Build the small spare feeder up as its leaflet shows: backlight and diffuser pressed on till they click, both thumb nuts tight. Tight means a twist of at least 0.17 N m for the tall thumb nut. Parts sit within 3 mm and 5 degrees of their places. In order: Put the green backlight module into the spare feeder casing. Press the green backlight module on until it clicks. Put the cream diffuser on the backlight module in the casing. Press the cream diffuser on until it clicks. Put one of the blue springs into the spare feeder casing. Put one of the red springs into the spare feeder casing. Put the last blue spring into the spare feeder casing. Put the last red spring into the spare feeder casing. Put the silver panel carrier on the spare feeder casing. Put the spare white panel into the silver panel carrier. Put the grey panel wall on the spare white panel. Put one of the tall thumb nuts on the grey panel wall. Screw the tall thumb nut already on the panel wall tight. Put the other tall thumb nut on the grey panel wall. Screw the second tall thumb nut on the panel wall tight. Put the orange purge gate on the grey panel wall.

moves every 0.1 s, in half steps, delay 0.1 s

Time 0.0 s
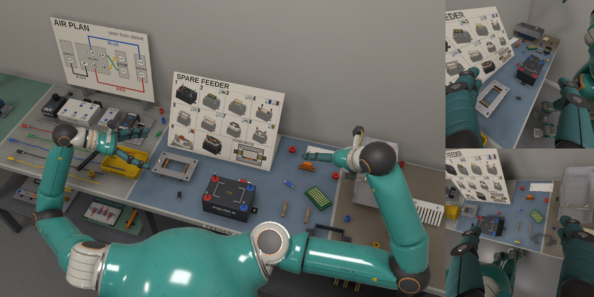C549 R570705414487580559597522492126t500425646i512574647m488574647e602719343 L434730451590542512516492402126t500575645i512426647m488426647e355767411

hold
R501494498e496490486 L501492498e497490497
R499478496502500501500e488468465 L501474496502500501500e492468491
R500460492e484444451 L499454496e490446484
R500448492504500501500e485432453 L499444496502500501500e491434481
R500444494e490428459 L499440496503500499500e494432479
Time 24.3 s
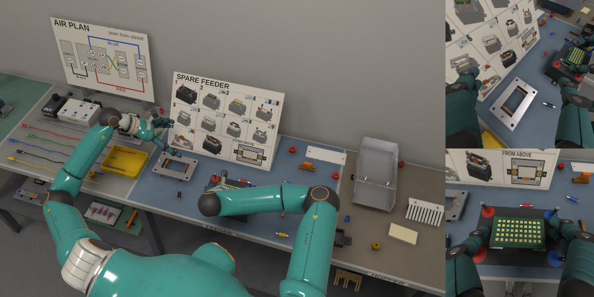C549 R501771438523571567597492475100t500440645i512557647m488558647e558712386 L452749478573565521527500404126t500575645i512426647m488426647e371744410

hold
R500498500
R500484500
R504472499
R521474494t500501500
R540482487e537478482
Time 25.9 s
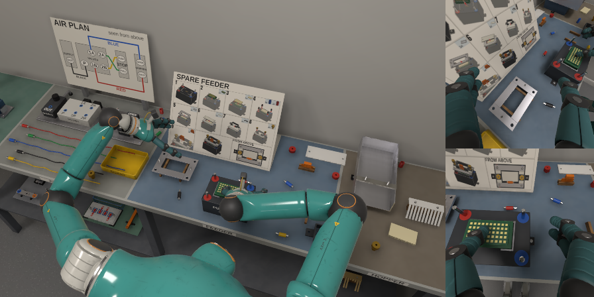C549 R514768433521570569597496475101t500439645i512558647m488558647e572709379 L452749477573565521527500404126t500575645i512426647m488426647e371744410

R496500501t500503501
R487482502
R467482511
R447488517
R442504517t500499500
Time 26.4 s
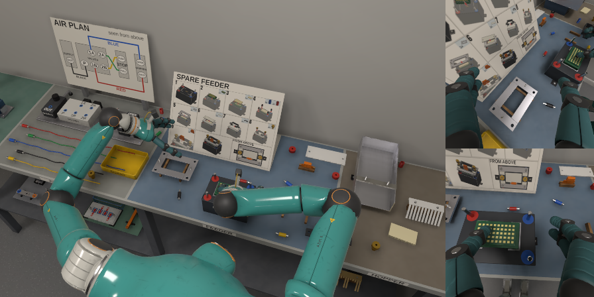C549 R510766435522571567597493475099t500442646i512558647m488558647e569708381 L452748478573565521527500404126t500575645i512426647m488426647e371744410

R447514517
R467526511
R489530503
R500522500
hold
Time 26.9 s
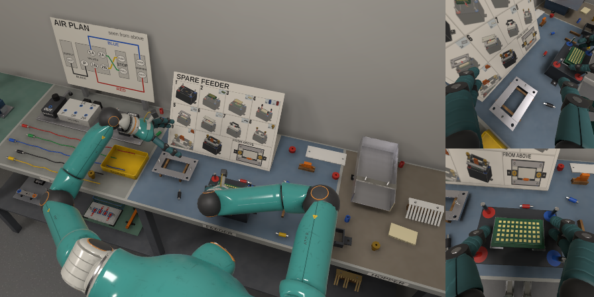C549 R500771437523571567597492475099t500441646i512558647m488558647e558712386 L452749478573565521527500404126t500575645i512426647m488426647e371744410

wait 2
Rt500508500i500491500m500492500
Rt500502500i500498500m500499500
Rt500505500i500496500m500496500
Rt500497500i500495500m500495500
Ri500495500m500495500
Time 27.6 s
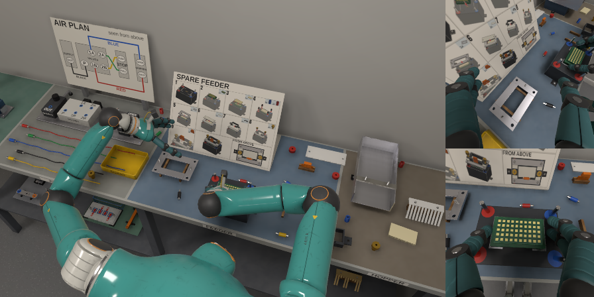C549 R500771438523571567597492475092t500445646i512553647m488554647e558712386 L452749478573565521527500404126t500575645i512426647m488426647e371744410

Ri500495500m500495500
Rt500502500i500499500m500499500
Rt500508500i500496500m500496500
Rt500513500i500493500m500492500
Rt500514500i500491500m500490500
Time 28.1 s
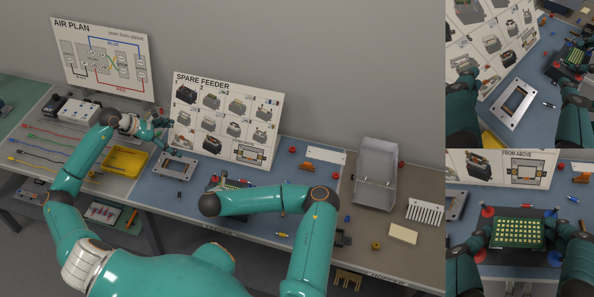C549 R500771438523571567597492475084t500446646i512546647m488549647e558712386 L452749478573565521527500404126t500575645i512426647m488426647e371744410

Rt500512500
R501496498t500513500i500493500m500487500
R503494499t500513500
R502492501t500512500i500498500m500489500
Rt500509500i500502500m500491500
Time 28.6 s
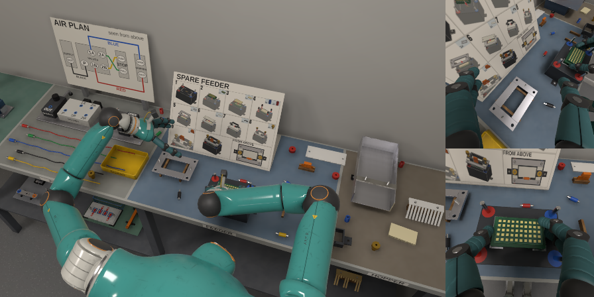C549 R500771438523571567597492475078t500447646i512537647m488549647e558712386 L452749478573565521527500404126t500575645i512426647m488426647e371744410

Rt500507500i500504500m500493500
Rt500505500i500505500m500494500
R501496498t500504500i500504500m500495500
Rt500502500i500503500m500497500
Rt500501500i500501500m500499500 Lt500492500i500509500m500509500
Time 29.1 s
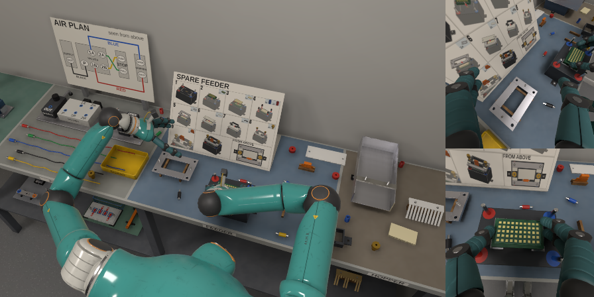C549 R501769438523570567597493475078t500450645i512542647m488547647e558711386 L452748478573565521527500404126t500575645i512426647m488426647e371743410

R500506500t500499500i500498500m500501500 Lt500488500i500512500m500512500
R501508498t500498500i500499500m500502500 Lt500489500i500511500m500511500
Rt500497500i500501500m500503500 Lt500491500i500511500m500511500
R498504499t500495500i500504500m500504500 Lt500493500i500511500m500511500
R498502499t500492500i500512500m500508500 Lt500494500i500511500m500511500
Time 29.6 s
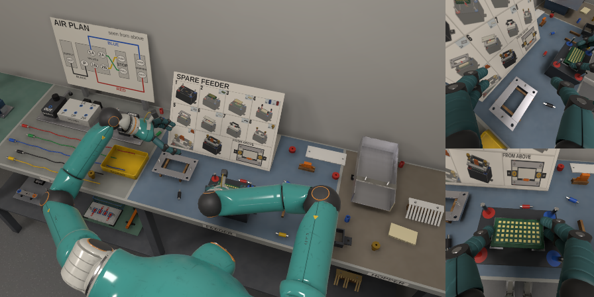C549 R501770438523570567597493475082t500447645i512542647m488550647e558712386 L452749478573565521527500404103t500561646i512441647m488441647e371744410

R500494500t500487500i500518500m500512500 Lt500494500i500511500m500511500
R500486500t500492500m500509500 Lt500494500i500511500m500511500
R500480500t500497500 Lt500493500i500511500m500511500
R500476500t500502500 Lt500492500i500511500m500511500
R502466501 Lt500491500i500512500m500512500
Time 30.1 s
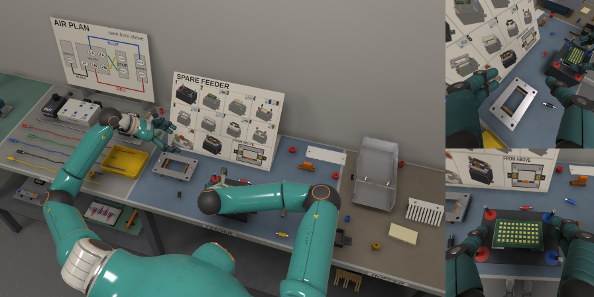C549 R500767437523571567597493475106t500437646i512560647m488561647e558710386 L452749478573565521527500404076t500551646i512458647m488458647e371744410

R504456499i500501500 Lt500491500i500512500m500512500
R525458493496502501500 Lt500491500i500512500m500512500
R559472487491502503500 Lt500491500i500512500m500512500
R587488483487504507500 Lt500489500i500506500m500506500
R601502479486506506500 Lt500488500i500506500m500506500
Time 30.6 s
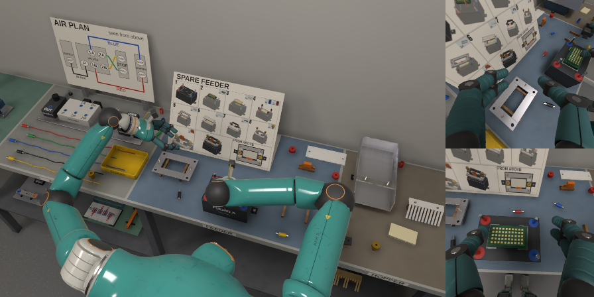C549 R509758436522574564596493475106t500438646i512561647m488561647e565704382 L452749478574565521527500404046t500538646i512475647m488475647e371744410

R603510478486504506500e586490441 Lt500487500
R601510477486504506500 Lt500496499i500505499m500505499
R602512475483506507500 Lt500488496i500510497m500510497
R601512477483506507500 Lt500496499i500502499m500502499
R603514478484504505500 Lt500488497i500506498m500506498
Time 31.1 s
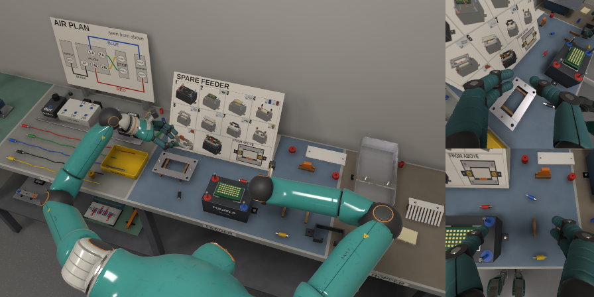C549 R537761429520583552596495471106t500438646i512561647m488561647e588702366 L452748478574565521527500404022t500523644i512484645m488484645e371744410

R603514478486504506500 Lt500501501i500495501m500495501
R603512478486506506500
R605512479484506505500 Lt500505502
R605512479484506505500e532488432 Lt500502501i500497501m500497501
R604514476485504508500e524488438
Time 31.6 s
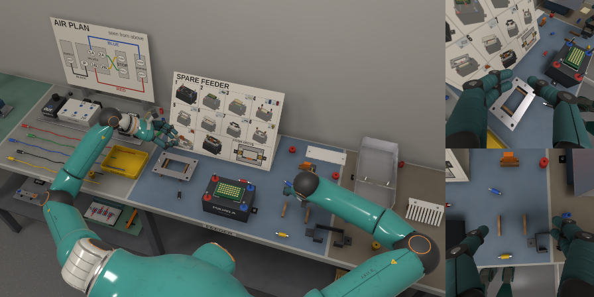C549 R565764423517591538594496467106t500438646i512561647m488561647e602702346 L452749478573565521527500404025t500522645i512480646m488480646e371744410

R604512476485504508500
R603514478486506506500
R603514478486506506500
R603512478485504508500
R603512478485504508500
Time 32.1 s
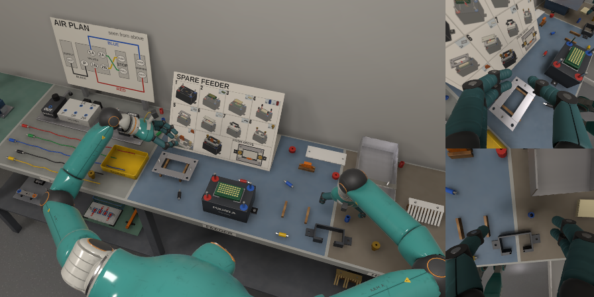C549 R593768416512596525593498464106t500438646i512561647m488561647e607700332 L452749478573565521527500404026t500522645i512479647m488479647e371744410

R603512478486506506500
R603514478486506506500
R606514477486504506500
R603514478486504506500
R601514477486504506500
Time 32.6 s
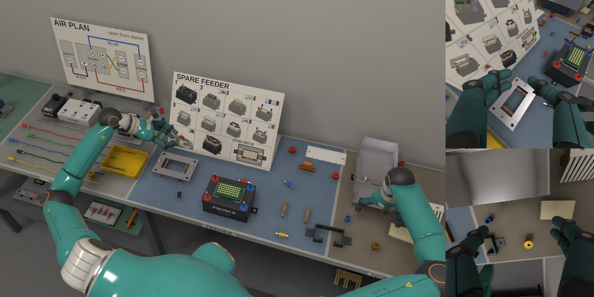C549 R621772409506599511592499460106t500438646i512561647m488561647e608703330 L452749478573565521527500404026t500522645i512479647m488479647e371744410

R595516479486504506500
R583520482488504505500
R561524488492504504500
R534528492496502501500
R513524498
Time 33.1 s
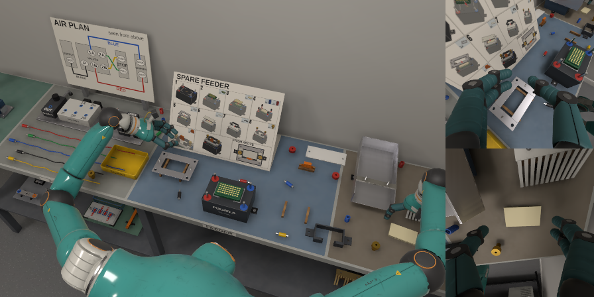C549 R642777404499600501590501457106t500438646i512561647m488561647e605710339 L452749478573565521527500404026t500522645i512479647m488479647e371744410

hold
hold
R500500500
hold
R501508498t500501500i500499500
R501524498t500505501i500497501m500497501
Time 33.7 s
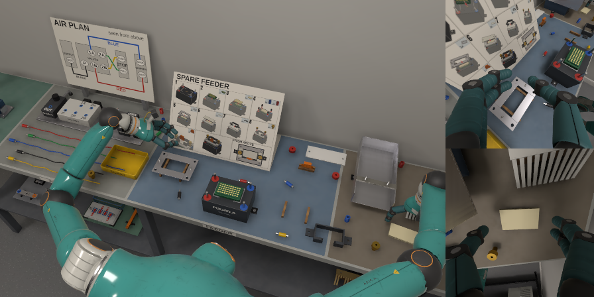C549 R643780404500600500590500457105t500438646i512561647m488561647e605712341 L452749478573565521527500404026t500522645i512479647m488479647e371744410

R501538498500502500500t500503500i500497500m500497500
R501544498t500502500i500498500m500498500
R498542499t500505500i500496500m500496500
R498534499t500499500i500500499m500501500
R500520500t500503500i500496500m500497500
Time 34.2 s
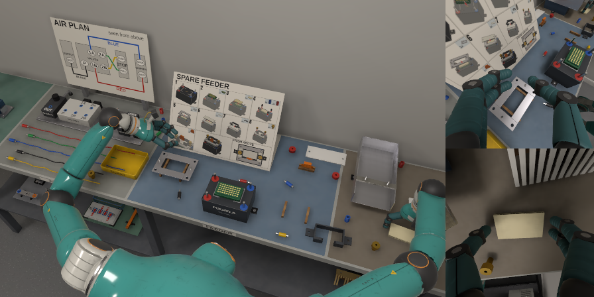C549 R643790404500600500590500456096t500443646i512556647m488557647e604717342 L452749478573565521527500404026t500522645i512479647m488479647e371744410

R500508500t500499500i500500499m500499500
R500506500t500503500i500497500m500497500
Rt500508501i500494501m500493501
Rt500509501m500492501
Rt500513501i500490501m500489501
Rt500516499i500488500m500486500
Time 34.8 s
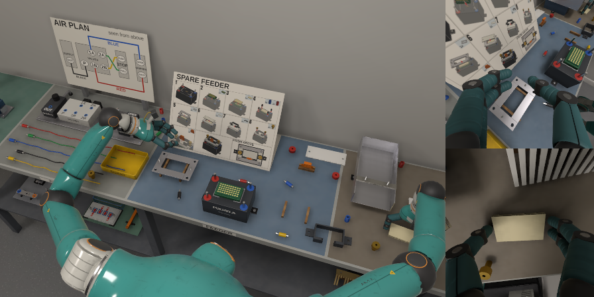C549 R643791404501600500590500456091t500446646i512553647m488555647e604717342 L452749478573565521527500404026t500522645i512479647m488479647e371744410

Rt500515499i500488500m500487500
Rt500515499i500487500m500488500
R500506500t500515499i500486500m500488500
Rt500516498i500485499m500487499
R500504500t500517498i500484499m500486499
hold
